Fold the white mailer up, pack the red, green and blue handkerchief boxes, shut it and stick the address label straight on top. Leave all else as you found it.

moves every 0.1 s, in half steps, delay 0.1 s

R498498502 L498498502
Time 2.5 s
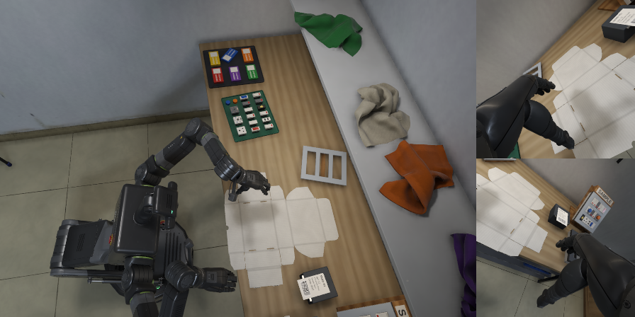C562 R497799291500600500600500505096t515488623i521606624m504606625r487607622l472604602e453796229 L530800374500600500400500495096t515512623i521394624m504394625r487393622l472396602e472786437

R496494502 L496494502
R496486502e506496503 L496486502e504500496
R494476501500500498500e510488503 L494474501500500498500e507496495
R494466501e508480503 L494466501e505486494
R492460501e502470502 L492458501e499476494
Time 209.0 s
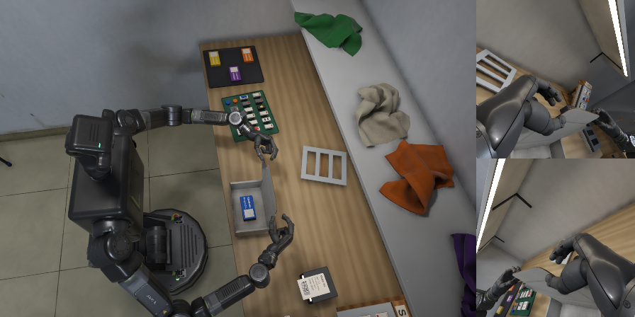C562 R554790344486510599599501514027t515526624i524568626m506568625r490540566l478539560e467791257 L546790410513510401401498487027t515474624i524432625m506433625r490460566l479461560e438797466

R492504539500500502500t501507498i500496499m500497499r500500498l501500498 L504504462t500497500i500502500l501500500
R494504540t500503500i500496500m500496500r500500501l501500500 L504504462500500502500t500497500i500501500
R492504539i500499500m500499500r500500501 L502504462t501494499i500503499m500502499r500500498l500500499
R492504535t500504500i500499500m500498500r500500499l500500499 L502504466t500498500i500503500m500503500r500500501l499500500
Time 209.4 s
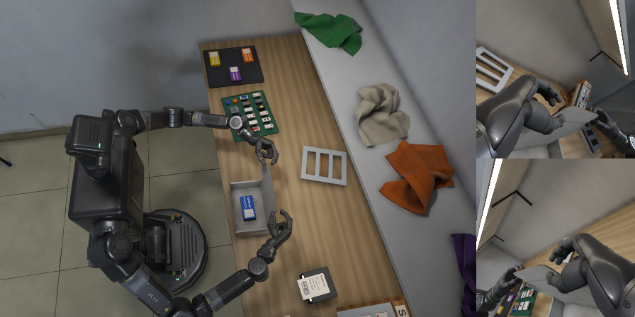C562 R554791350486510599599502513019t516531623i524564625m506565624r490540565l479539559e469792259 L547791404513510401401498487022t515471624i524434625m506433625r490460566l479461559e440798463

R494502523t500498500i500501500m500501500r499500500l500499500 L500502478t500497499i500502500m500501500r500501500l500499500
Rt500503500i500498500m500498500 Lt500502501i500500501m500500501r500500501l500500501
Rt499498501i500500501m500499501r500500501l500500501 Lt500499500
Rt500502500i500499500m500499500 Lt500495499i499503499m500503499r500499499l500500499
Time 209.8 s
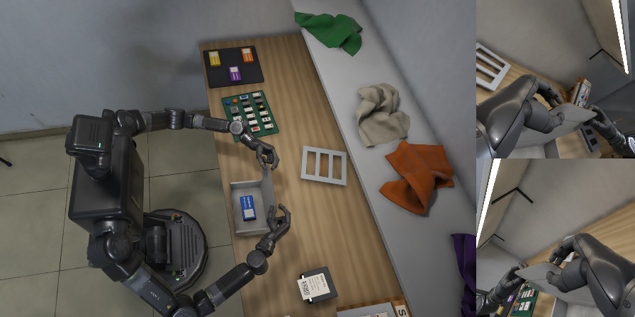C562 R553792355486510599599502513018t515531624i524564625m506565625r490540566l479539559e470792261 L547792399513511401401497487017t515468624i524436625m506435625r490460566l479461559e441798462

Rt500499500m500499500 Lt500501500i500501500m500502500r500500501l501500500
Rt500504500i500494500m500495500 Lt500498501i500505500m500504500r500500501
Ri500496500m500496500 L498498500t500499501m500503501r500500501
Ri500495500m500495500 Lt500497500i500505500m500504500
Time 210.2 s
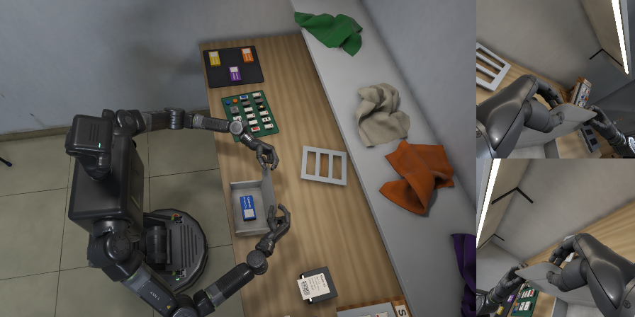C562 R553792355486510599599502513013t515533624i524560626m506561625r490540566l479539560e470792261 L547792399513511401401497487013t515467624i524439626m506438625r490460566l479461560e441798462

Rt500504500i500494500m500495500 Lt500495500i500506500m500505500
Rt500504500 Li500505500m500505500
Rt500504500i500494500m500495500 Lt500496500i500506500m500505500
Rt500504500i500496500m500495500 Lt500495500i500505500m500505500
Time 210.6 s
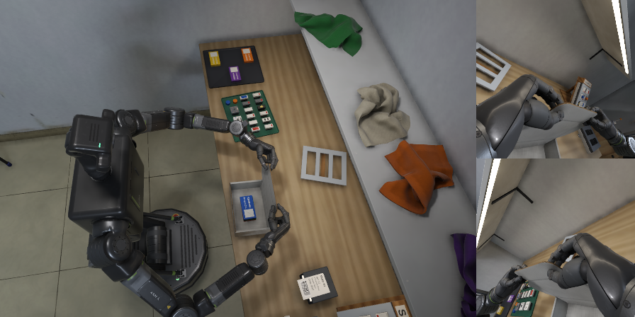C562 R553792355486510599599502513002t515538624i524554626m506555625r490540566l479539560e470792261 L547792399513511401401497487003t515462625i524445626m506444625r490460566l479461560e441798462

Rt500501500i500498499m500499500 Lt500499500i500502500m500503500
Rt501509497i498495498m500497498r500500499l500500499 Lt501491497i499505498m500503498r500500499l500500499
Rt502518493i497492496m499494496r500500497l500500497 Lt502482493i497508496m500506496r500500497l500500497
Rt503523490i497489495m499491495l501500497 Lt503475489i497509495m499508495
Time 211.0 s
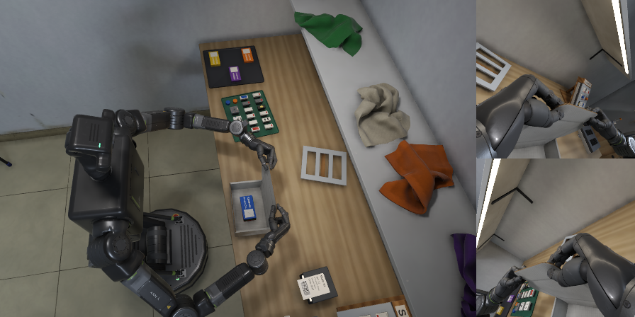C562 R553792355486510599599502513000t515538625i524552626m506553625r490540566l479539559e470792261 L547792400513510401401497487000t515462625i524448626m506447625r490460566l479461559e441798462

Rm499492495r500500497 Lr500500497l501500497
Ri498488495m499491495r500500497l501501498 Lt503475490i498512495m499509496r500500497l501499498
Rt502521491l501500498 Lt503477490m500510495r500500497l501499498
Rr500500497l500500498 Li497514494r500500497l500500498
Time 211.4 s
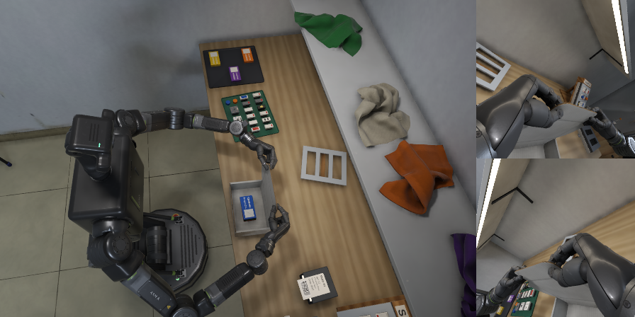C562 R553792355486510599599502513000t515540624i524552625m506553624r490540562l479540556e470792261 L547792399513511401401497487000t515460624i524447626m505447625r490460562l479460556e441798462

Rr500500497l500500498
Lr500500497l500500498
R496498500500500496500r500501498l500501498 L498496500500500496500
R492498499502500480500 L492498499502500478500
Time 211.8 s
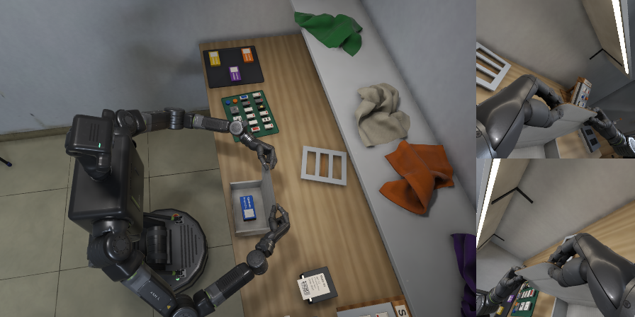C562 R553792355486510599599502513000t515540624i525552625m505553624r490540559l479540554e470792261 L547792399513511401401497487000t516460624i525448626m507447625r491460559l479460554e441798462

R488498499506500460500 L488498499504500460500i496513495r499499498l500499499
R484500498508500446500i496488495r499501499l500501499e464570555 L484500498507500448500
R484502496508500445500 L484500498508500445500
R484502496508500443500 L484502498508500443500t502476490i495514494m499508496r500498499l500499499
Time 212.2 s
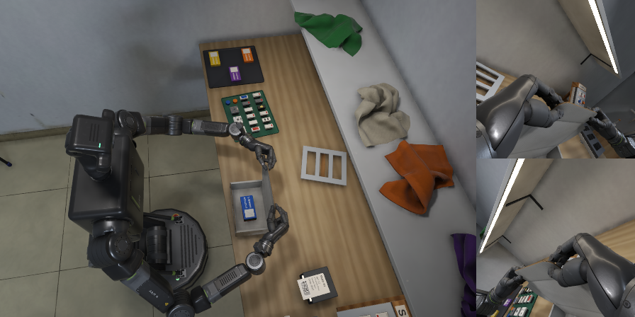C562 R551792355489510599597481513000t516540624i525553626m505552624r490541557l478541552e465801267 L546792399515510402403519487000t516460624i525447626m507448624r490459557l479459552e439805455

R486504497508500443500i496486494m500493497r500501499 L486504499508500443500
R486506497504502442500 L486506497512498443500i495516493m499507497
R486508499502506444500t499522491m500496498r500502499l500500499 L486508497514494445500
R484512498500508446500 L484510496517492448500
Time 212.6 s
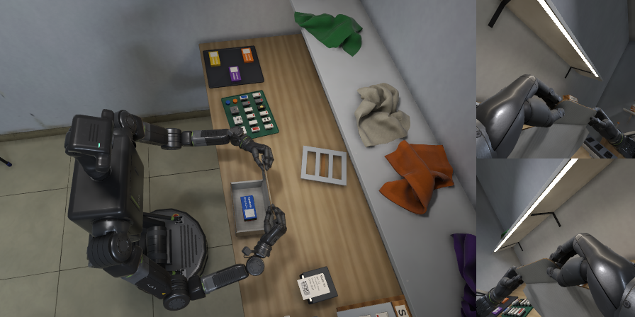C562 R548793354494510599581442511000t518540624i525554626m505550624r490542556l478542551e459812283 L543793399520509403419558489000t519460625i526445627m506450624r490458556l478458551e438814438

R486514499498510443500t497522490i495483493 L484512496518490446500t497476490m499504498e506508464
R488516499496512443500 L486514497520490446500
R490518501498512445500 L486516495517488448500
R490520501498512445500e503504530 L488518495517488448500i492518492
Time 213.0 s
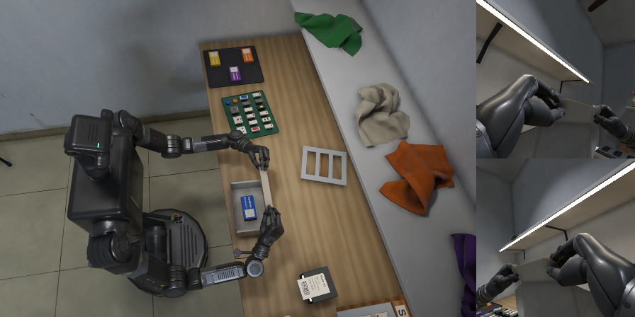C562 R546794354503511599558419507000t518541624i524555626m505551624r490543556l478542551e458814290 L541795399530511405442581491000t519460625i527446627m506449625r490458556l478458551e439815433

R490520501500514446500t497520491m500494497e505502527 L488520495515486447500
R490520501500514444500 L490520495514486445500
R490522501502514446500 L492520497512486447500t498479490m500508495
R492522501504514446500 L494522497512486447500
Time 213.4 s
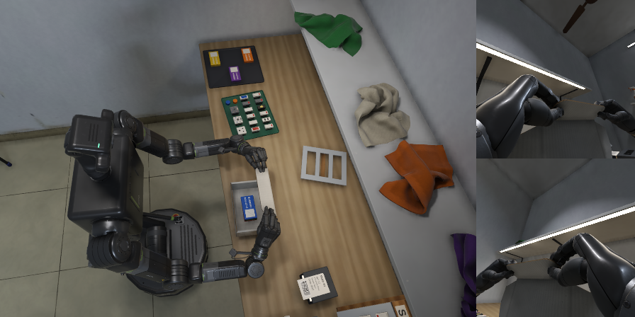C562 R545798354516507599526403502000t517541624i524554626m505552625r490543556l478542551e459815296 L539798398542506409475597495000t517458624i519446626m505447625r490458556l478458551e441816427

R494524501506514446500 L496522498511486449500
R498522502506514446500 L496522498510486447500
R500524502506514446500 L498524498508486446500
R502522502507512450500 L502522498507488452500
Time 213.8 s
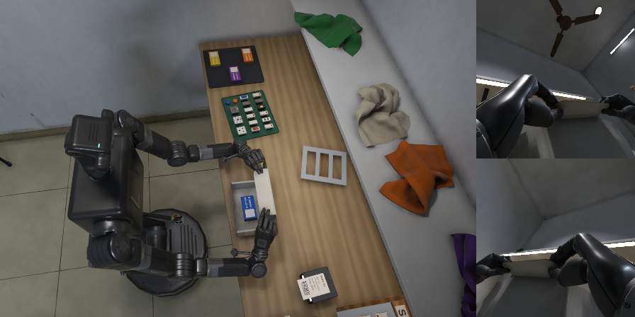C562 R544802354526495596490401497000t516541624i524554626m505553625r490543556l478542551e464812302 L538802398551495414511599501000t516459624i519446626m506447625r490458556l478458551e448812424

R502518502507510456500 L504518498504490458500
R502512502505508466500t499513495i498490496m500494497 L502514500503492466500t499486494i501513495m500506497
R500506502502504484500t500503499i500498499m500499499 L500506500502496484500t500497499i501503499m500502499
R500498500498500504500t501500500i500501500m500501500 L498498500502500504500t500501500i499499500m500499500
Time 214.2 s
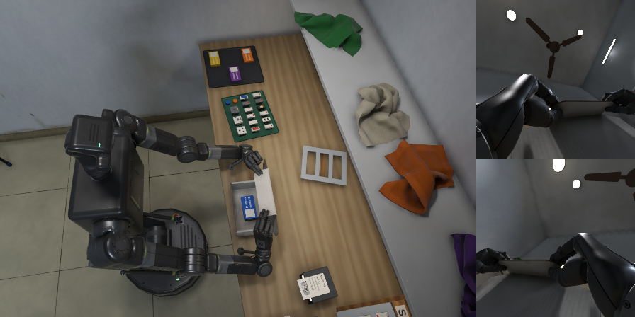C562 R544806354530480593460409494000t515540624i524553626m506553625r490543556l478542551e476801305 L539806398554480418541591504000t515460624i520447626m507447625r490458556l478458551e461802426

R496492500494496519500t501499500i500502500m500502500 L496492500500504522500t500501500i498498500
R494486497493496531500t500500499i499500500m500500499 L494486499499504532500t500499500i499500500
R494482495492494539500t500499500i499500500m500500499 L494482503496506540500t501500500i499500500m500500499e436550495
R495480491493492546500t500497500i499503500m500503500e440542474 L493480509495508546500t500503500i500496499m500497499r500500501l500500501e436544501
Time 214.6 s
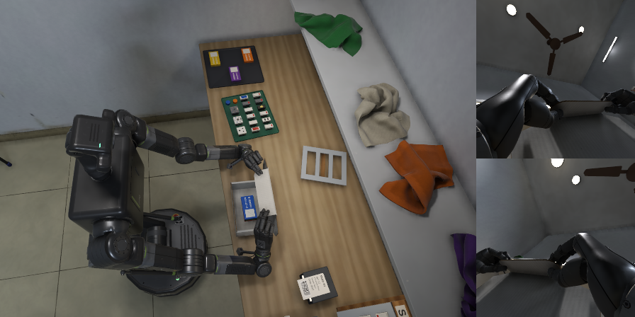C562 R544804354530488595473404496002t516539624i524556627m506556625r490543556l478542551e467810304 L538804398554488417527596504001t515461624i519444627m506444626r490458556l478458551e451810424

R498476484492488554500t500490501i501514500m500510500r500500503l500499501 L492476515492512554500t500510500i501490499m500491499r500502503l500500503e439536510
R498474478492486557500t500495500i500506498m500505500 L492474521492514557500t500504500i503499499m500498500r500502506l500501503
R499472474492486559500t500492500i500508497m500507499r500498506l500499504 L492474521490514559500t500507500i503496500m500496500r500501504l501502505
R501472474494486558500t500497500i500500499m500501500r500499503l501499503 L491474527490514559500i503499499m500498500
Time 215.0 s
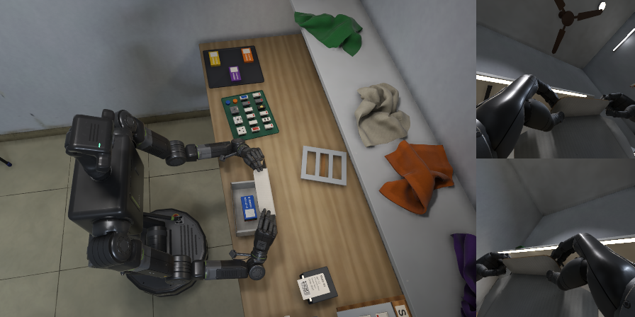C562 R544801350524503597509400501016t516532624i524565626m506563625r490543558l478541552e457816296 L537801401548503413492600499014t515467624i521437626m506439625r490460561l478459554e440816427

R506470464496486558500t500495500i500502500m500504500r500497504l501499506 L494472536486514557500t500506500i503494499m500494500r500500502l500500503
R510472457498488560500r500498504 L497470546486512557500t500502500i503498499m500498500l500500502
R513474453494492558500l501500504 L501474546488508557500t500503500i501497500m500497500r500500502e473490570
R514480459488496555500 L503478545496504558500r500500502
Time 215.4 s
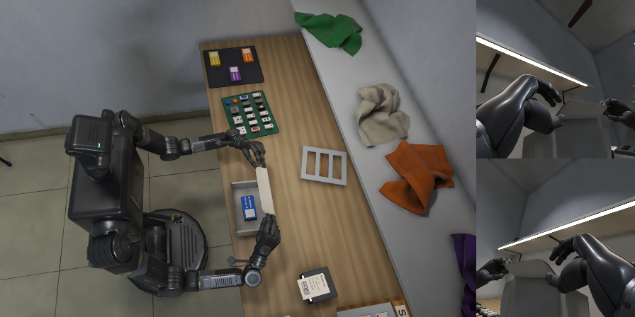C562 R545796343512513598547412506024t515527624i524567625m506567625r490540564l478539558e454815284 L536796408537513408454588493023t515472624i524434625m506434625r490459563l478460558e434816437

R516484465480502554500r500501501e500464401 L506484539506498557500r500500502l500500501
R517490472472510553500t500499500 L507490533514490558500r500500502
R519494476465514551500 L509496527520486558500
R518496480461516548500m501500500 L512498523524484557500l501501501
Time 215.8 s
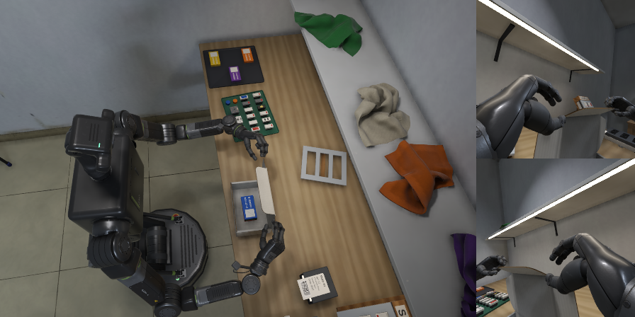C562 R548795337506531595575436516025t515527624i523567625m506567625r490540566l479540559e455805263 L538795415531531410423564495026t515473624i524433625m506433625r490459565l478460559e429809457

R520498482459516546500 L516498524526482557500
R522500482459518546500 L516500524526482557500
R522502480459518548500 L515500526524482557500
R522504482459518548500 L516504524524482557500
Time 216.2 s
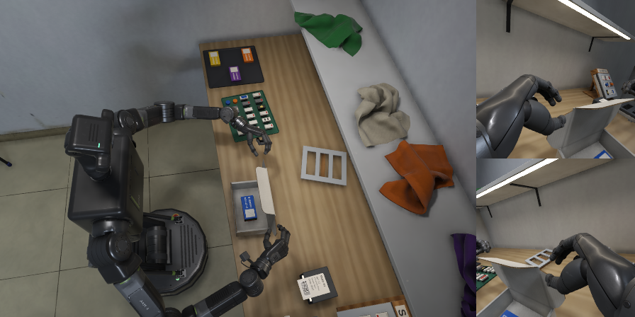C562 R552796334503554584591464520026t515526624i523567625m507567625r490540566l479540559e462788249 L540796419525554420407536495026t515473624i524433625m506433625r490460566l479461560e431794472

R517510490463516542500 L514508516523484549500
R514516501473514531500 L514516503518488538500
R504526517482508520500 L509526487511492525500
R500530524 L504530476
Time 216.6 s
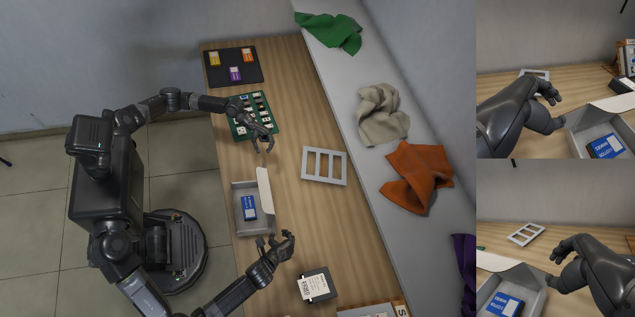C562 R555799331493572569599495515026t515526624i523567625m507567625r490540566l479540559e471774248 L543799423512572432401505488026t515473624i524433625m506433625r490460566l479461560e439782476

R496518518498500504500 L500518480502498504500
R495506508
L498496498
hold
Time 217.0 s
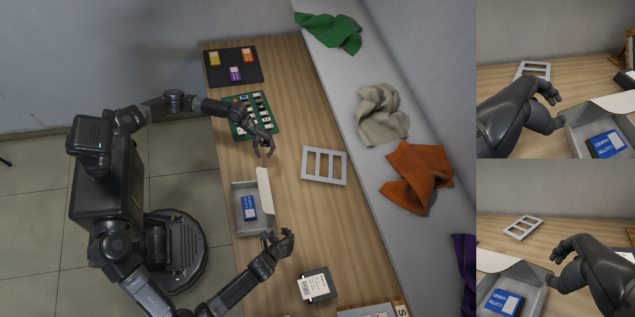C562 R555803334491574566599500514026t515526624i523567625m507567625r490540566l479540559e473775250 L544803420509574434401500486026t515473624i524433625m506433625r490460566l479461560e442783474

Rm500499500 Lt500499500m500501500
R497506506t500502500 L501506494t500497500
R497514514500502498500t500499500i500501500 L501514486500502498500t500499500
R496522522t499500500 L502522478t500499500
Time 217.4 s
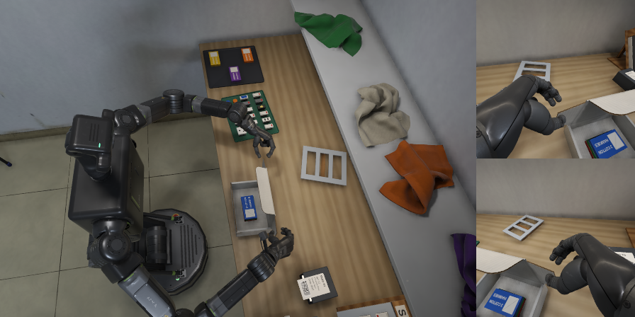C562 R555803334491574566599500514025t515527624i523567625m507566625r490540566l479540559e473775250 L544803420509574434401500486025t515472624i524433625m506433625r490460566l479461560e442783474

R496522524500502498500t500507499i500497500m499496499r500500499l500500499 L502522478500502496500t500493498i500503500m500504499r500500499l500500499
R496522524500502498500t500502500i500498500m500497500r500500501l500499500 L504524478t500498500i500502500m500503500r500501500l500500499
R494524521500502496500t500503500i500497500r500500501 L504524478500502498500i500504500l500499500
R494516517t500502500i500499500m500499500r500500501 L502518484t500496499m500502499r499500500l500500499
